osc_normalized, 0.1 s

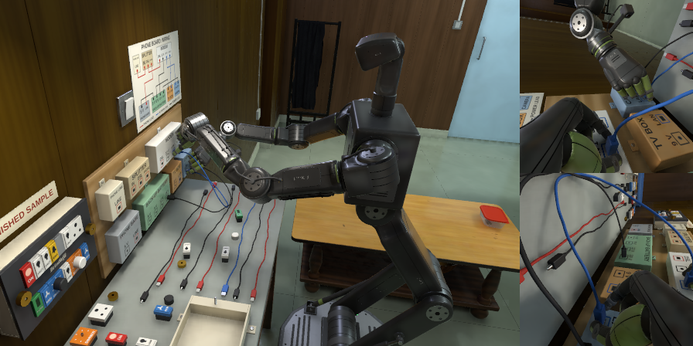R 687 -196 89, 75 6 -66, -9 100 -1, 9, tips 22 33 123, 15 69 126, 7 45 63, -10 43 56, -22 41 51. L 688 -74 228, 69 -7 -72, 8 100 -2, 13, tips 17 -27 124, 16 -65 126, 7 -45 63, -10 -43 57, -22 -42 51. Base. Camera 215 1097 794, 13 -88 -46, -98 -17 5

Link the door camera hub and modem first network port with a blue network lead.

[-0.003, 0.000, 0.002, 0.000, 0.000, 0.000, 0.60, 0.000, 0.000, 0.000, 0.000, 0.000, 0.000, 0.000, -0.002, 0.031, 0.000, 0.005, -0.010, 0.006, -0.008, 0.023, -0.003, 0.000, 0.002, 0.000, 0.000, 0.000, 0.59, -0.007, 0.000, 0.000, -0.004, 0.009, -0.002, 0.000, 0.002, 0.025, 0.000, 0.010, 0.022, 0.006, 0.007, 0.022, 0.000, 0.000, 0.000]
